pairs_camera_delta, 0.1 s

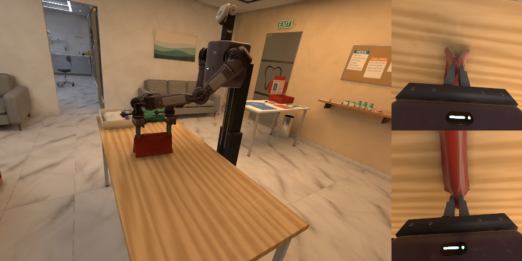R -182 14 1254, -10 93 36, -51 -35 78, 9. L -355 34 1155, -11 93 36, -50 -36 79, 9. Base. Camera 1423, 11 -93 -36

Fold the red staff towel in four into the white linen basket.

R: position x=+0 y=+1 z=+0 rotation rx=+0.1 ry=+0.1 rz=+0.2 grip=-8 | L: position x=+0 y=+1 z=+0 rotation rx=+0.0 ry=+0.0 rz=-0.1 grip=-8 | base forward=+0 left=+0 turn_left=+0.0
